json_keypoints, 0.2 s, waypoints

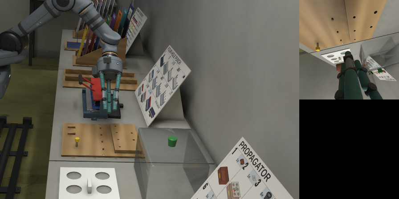R 557 -185 129, 0 -70 -71, 87 35 -35, 25. Base. Camera 384 -1668 742, 20 91 -35, 98 -17 12
{"arm": {"points": [556.8, -100.1, 214.0, 537.4, -192.5, 136.6, 576.3, -176.6, 120.9]}, "base": [0.0, 0.0, 0.000]}

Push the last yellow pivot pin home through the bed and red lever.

{"arm": {"points": [556.9, -98.7, 214.1, 537.4, -191.3, 137.0, 576.4, -175.4, 121.1]}, "base": [0.0, -21.0, 0.000]}
